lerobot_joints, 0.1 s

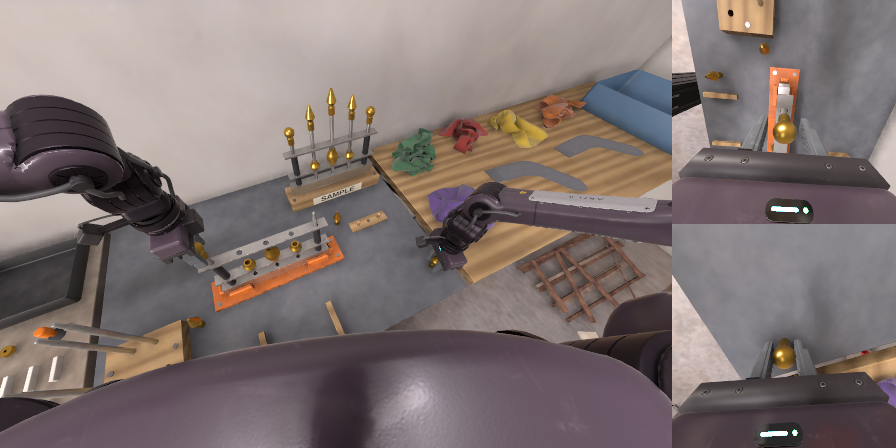R joints 91 70 -125 109 -57 -10 33, 372 -342 873, 0 0 -100, 100 5 0, 29. L joints 139 59 -135 131 -75 16 -97, 368 256 1090, 0 2 -100, 95 31 1, 45. Torso joints 821. Base. Camera 125 -8 1519, 55 -6 -83, -11 -99 0
{"right_j1.pos": 91.0, "right_j2.pos": 69.8, "right_j3.pos": -125.0, "right_j4.pos": 109.3, "right_j5.pos": -57.3, "right_j6.pos": -10.3, "right_j7.pos": 33.3, "right_grip.pos": 26, "left_j1.pos": 139.2, "left_j2.pos": 59.0, "left_j3.pos": -134.6, "left_j4.pos": 131.2, "left_j5.pos": -75.2, "left_j6.pos": 16.3, "left_j7.pos": -97.2, "left_grip.pos": 41, "t1.pos": 820.9, "forward.pos": 0.0, "left.pos": 0.0, "turn_left.pos": 0.0}

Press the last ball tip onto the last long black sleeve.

{"right_j1.pos": 92.2, "right_j2.pos": 70.8, "right_j3.pos": -124.3, "right_j4.pos": 110.7, "right_j5.pos": -59.2, "right_j6.pos": -10.1, "right_j7.pos": 33.8, "right_grip.pos": 1, "left_j1.pos": 140.2, "left_j2.pos": 59.1, "left_j3.pos": -133.8, "left_j4.pos": 131.3, "left_j5.pos": -76.3, "left_j6.pos": 17.8, "left_j7.pos": -97.2, "left_grip.pos": 41, "t1.pos": 821.0, "forward.pos": 0.0, "left.pos": -0.1, "turn_left.pos": 0.0}
